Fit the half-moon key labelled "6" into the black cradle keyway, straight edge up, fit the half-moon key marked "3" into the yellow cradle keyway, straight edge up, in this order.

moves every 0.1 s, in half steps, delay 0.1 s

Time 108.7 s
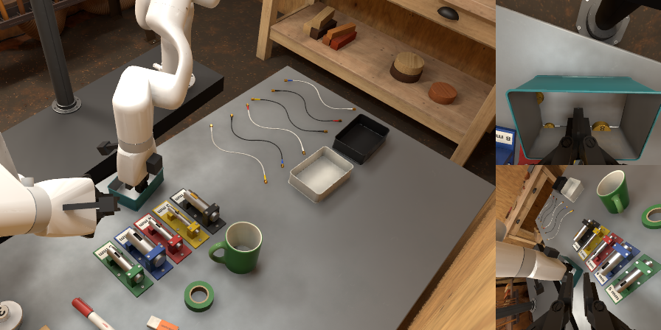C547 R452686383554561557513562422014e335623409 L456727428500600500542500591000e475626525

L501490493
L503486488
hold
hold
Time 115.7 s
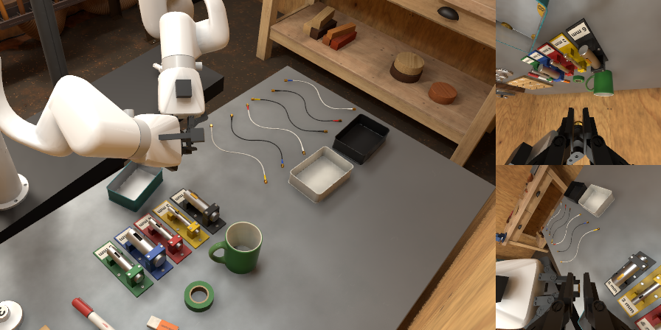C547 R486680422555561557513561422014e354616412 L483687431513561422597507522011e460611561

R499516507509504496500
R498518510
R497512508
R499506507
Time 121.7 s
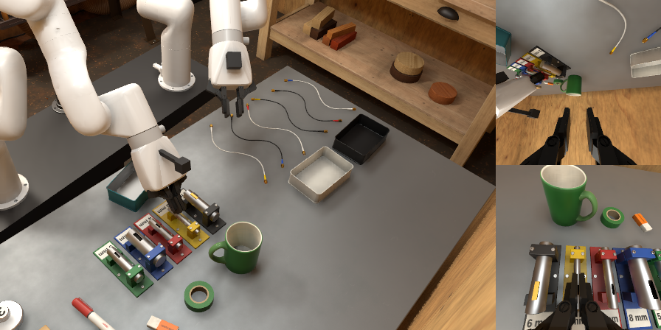C547 R481717408545571447433488427002e379624478 L510686458513561422597506522023e484617593

R499508498
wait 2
R501502502
hold
R503502503
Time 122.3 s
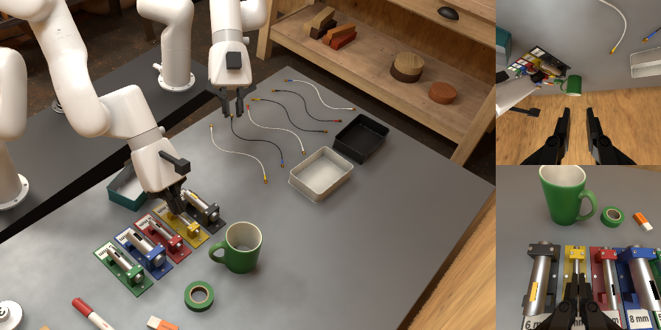C547 R481718407545571447433488427002e380624478 L510686458513561422597506522023e484617593

hold
R502502504503498497500
R498502501506500495500
R499500498507500492500
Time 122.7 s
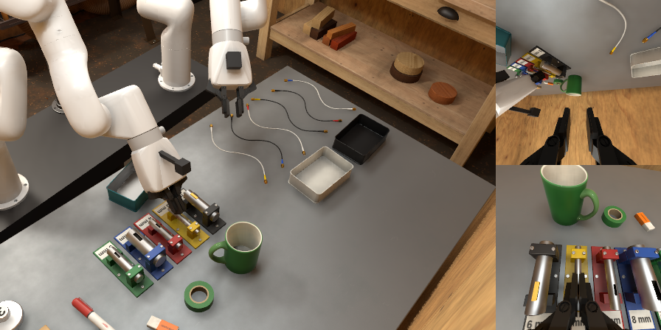C547 R481718408547571448433490426002e380624478 L510686458513561422597506522023e484617593

R499500498509500491500
R499500498509500491500
R499500498507500492500
R499500498505500496500
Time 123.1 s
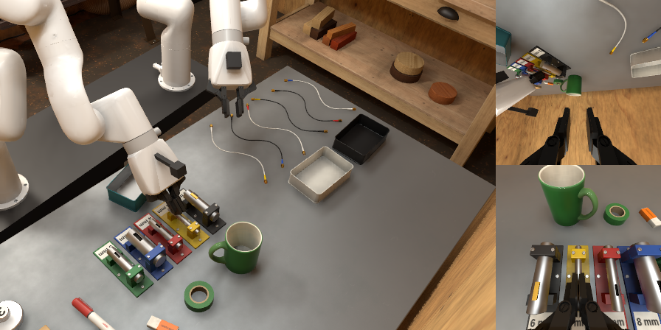C547 R481718407551572452433498426002e380622474 L510686458513561422597506522023e484617593

hold
hold
hold
R500500500500500500510
R500500500500500500507
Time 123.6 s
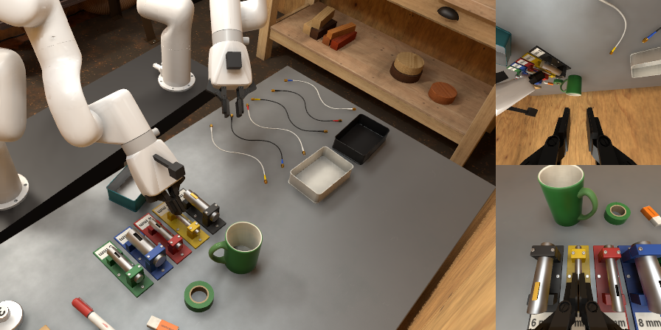C547 R481718407552572453433500426002e381621473 L510686458513561422597506522023e484617593

hold
hold
hold
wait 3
R501490502504500505503
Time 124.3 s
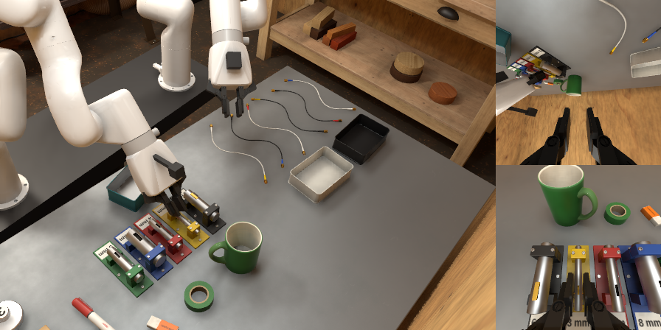C547 R481718407552572453433500426013e381621473 L510686458513561422597506522023e484617593

R501484502510500513496
R502488499523500527500
R501500502533500538494
R501504502541502545500
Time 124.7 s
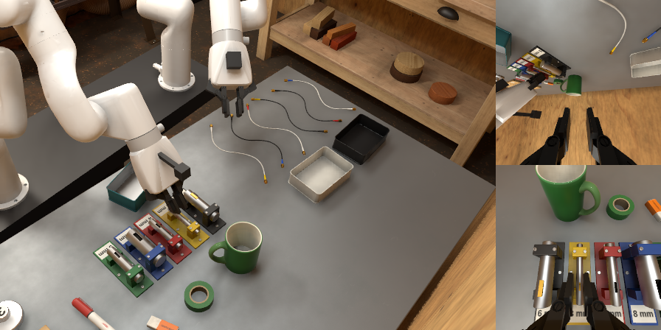C547 R481716407542582462433500426013e377616463 L510686458513561422597506522023e484617593

R500504509544500548491
R502498504541500547500e515506308
R500498500537500542500e525526319
R498506496526500532500e530534374
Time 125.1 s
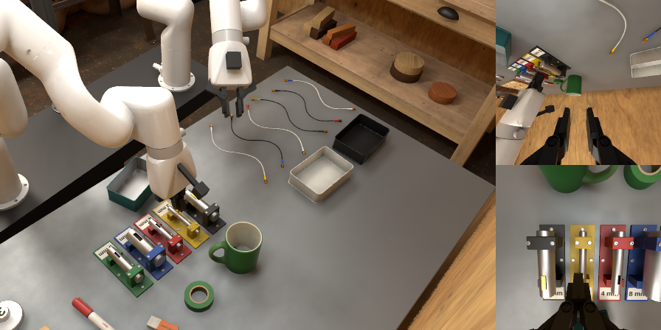C547 R482716409513598489433500426000e378612430 L510686458513561422597506522023e484617593

R498514501518500520500
R499516503509500511500
R501514502
R500508500
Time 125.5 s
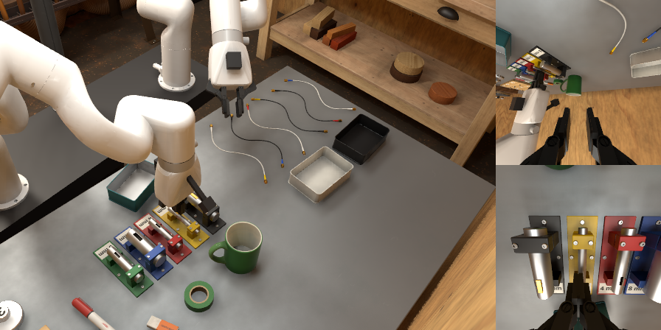C547 R481719409500600500433500426000e382617412 L510686458513562422597506522023e484617593

hold
hold
R498488501499500498500
R497474503500500496500
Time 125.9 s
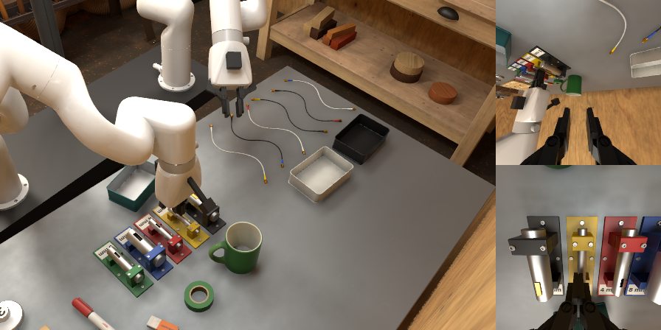C547 R481720409500600500433500426000e383618411 L510686458513561422597506522023e484617593

R497468503498502490500
R495478504499502487500
R492482506498502486500e470480549
R491488504498502486500e471484546
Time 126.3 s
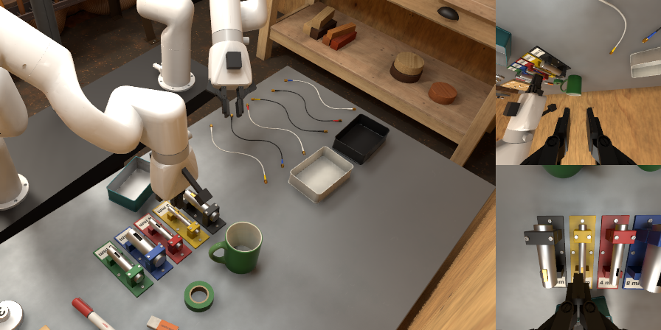C547 R480714410507600499433504426000e379614419 L510686458513561422597506521023e484617593

R491492504498502486500e469490529
R489490505498500486500e464494503
R486480504495500480500e442502465
R483474506494500477500
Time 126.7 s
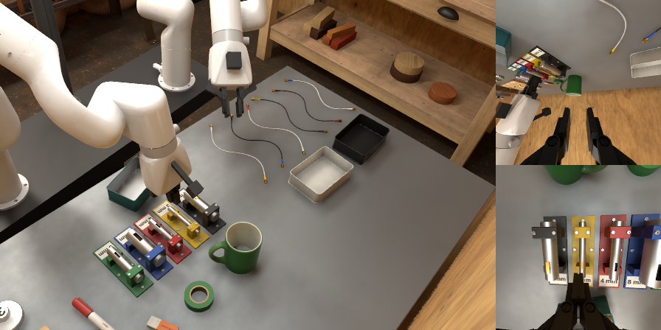C547 R478712410518598496433509427000e372612425 L510686458513561422597506521023e484617593

R483470506494498472500
R478466506494494472516
R465458490488482470500
R448446473482468471531
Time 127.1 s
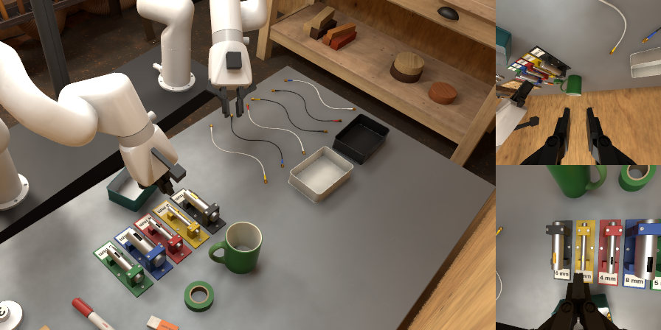C547 R475706412534594493436518425000e356615415 L510686458513561422597506521023e484617593

R439442462479458472500
R440444461478454475518 L500500500
R441450459479456479500e377594477
R447454461480458481511
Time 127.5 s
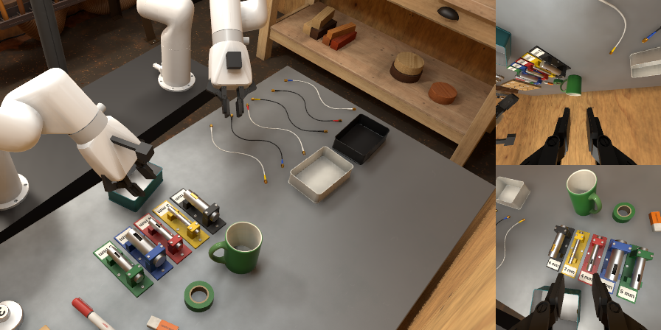C547 R462693404557582493467515407043e328628407 L510686458513561422597506522023e484617593

R457462469484466485500
R468474479489476490500
R485486491494488496500
hold
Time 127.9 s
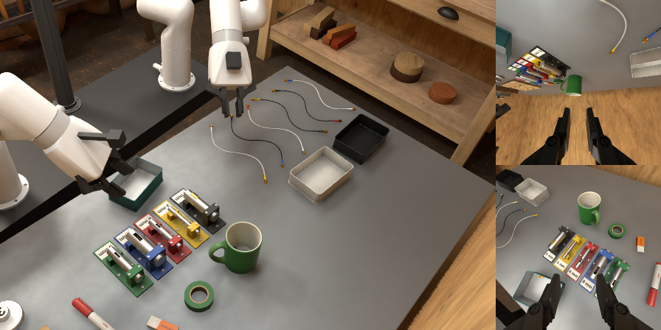C547 R454686399566575498489507401050e310646405 L510686458513561422597506522023e484617593

hold
hold
hold
R500500500
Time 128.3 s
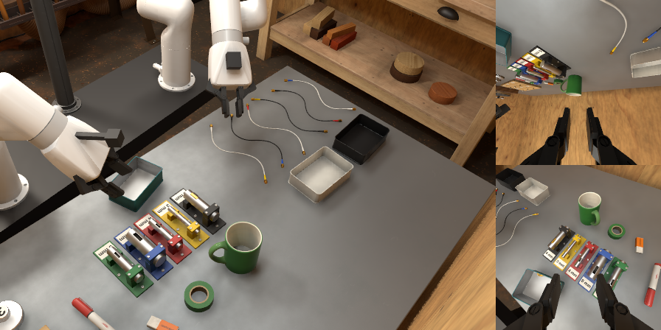C547 R453686398566575498490506401050e309648405 L510686458513561422597506521022e484617593

hold
hold
hold
hold
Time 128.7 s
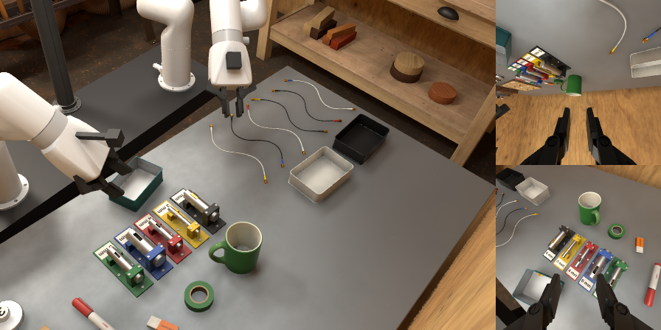C547 R453686398566575498490506401050e309648405 L510686458513561422597506522023e484617593

hold
hold
hold
hold
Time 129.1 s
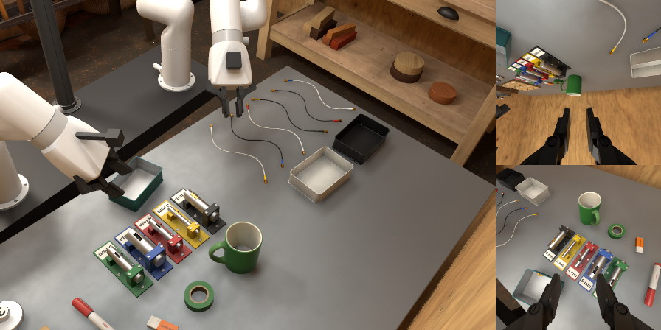C547 R453686398566575498490506401050e309648405 L510686458513561422597506522023e484617593

done
